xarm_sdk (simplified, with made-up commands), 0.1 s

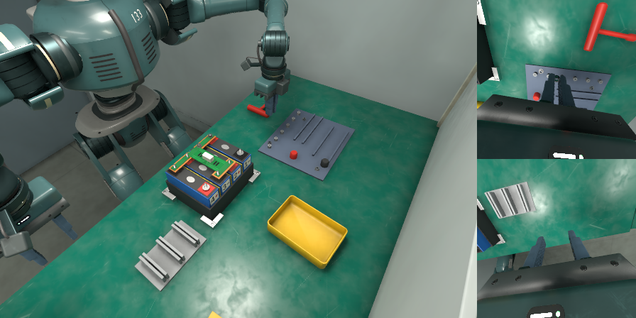R 400 -372 992, 0 0 -100, 8 -100 0, 46. L 403 259 902, 0 0 -100, 1 100 0, 9. Base. Camera 791 -312 1425, -47 49 -73, 76 65 -4
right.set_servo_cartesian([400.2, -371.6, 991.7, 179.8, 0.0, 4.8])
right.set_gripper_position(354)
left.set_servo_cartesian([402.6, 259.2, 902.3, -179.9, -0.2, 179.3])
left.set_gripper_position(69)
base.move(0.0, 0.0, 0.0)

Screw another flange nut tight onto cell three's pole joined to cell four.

right.set_servo_cartesian([400.1, -371.7, 991.5, 179.8, 0.0, 4.8])
left.set_servo_cartesian([392.3, 199.5, 918.7, -179.9, -0.5, 191.9])
left.set_gripper_position(0)
